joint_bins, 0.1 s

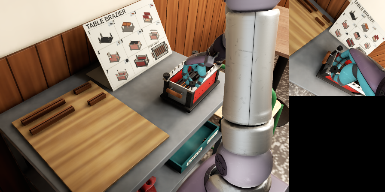R joints 31 20 -27 115 63 46 -106, 385 -273 144, -1 -1 -100, 100 9 -1, 19, tips 15 28 124, 24 63 125, 6 61 125, -10 43 56, -22 42 51. Torso joints 681. Base. Camera -30 397 738, 53 -54 -65, -71 -70 0

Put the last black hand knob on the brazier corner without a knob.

128 128 128 128 128 128 127 9 128 128 128 128 128 128 128 128 128 128 128 128 128 128 128 128 128 128 128
